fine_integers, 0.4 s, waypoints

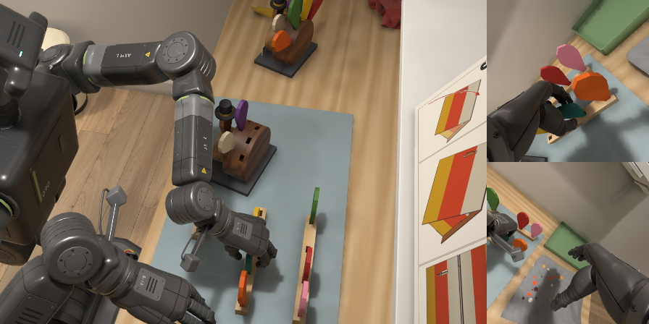R 464 -302 292, 0 0 -100, 100 0 0, 96, tips 15 -12 123, 21 106 124, 4 106 125, -13 107 122, -28 104 102. L 547 -81 93, 0 16 -99, -100 0 0, 30, tips 15 -24 125, 24 -69 125, 6 -69 126, -10 -40 66, -21 -39 60. Base. Camera 634 -600 1073, -12 61 -78, 98 19 0
46441,-30241,29199,-22188,-22188,19,9600,1496,-1204,12306,2111,10563,12424,395,10632,12533,-1254,10667,12163,-2814,10435,10223,54720,-8081,9252,-21379,21402,1718,3000,1457,-2420,12479,2358,-6917,12547,648,-6922,12581,-991,-4015,6622,-2138,-3909,5983,0,0,0

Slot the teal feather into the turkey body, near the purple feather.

46440,-30195,29235,-22198,-22199,19,9600,1492,-1200,12307,2112,10562,12425,393,10631,12533,-1256,10666,12164,-2815,10434,10224,54655,-8163,9204,-21376,21400,1723,852,1657,-3620,12479,2108,-6080,12597,352,-5726,12536,-999,-3946,6605,-2104,-3937,5965,-7,-3,-6
